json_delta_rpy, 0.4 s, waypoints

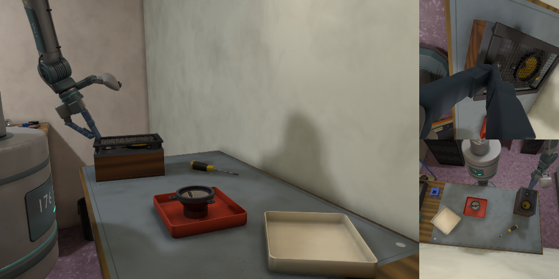R 186 514 937, 42 4 -91, 90 8 43, 0. Base. Camera 365 -644 1140, 18 96 -19, 98 -19 -2

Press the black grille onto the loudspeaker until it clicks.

{"arm": {"position": {"x": 0.3, "y": 0.5, "z": -6.8}}, "base": {"forward": 0.0, "left": 0.2, "turn_left": 0.0}}
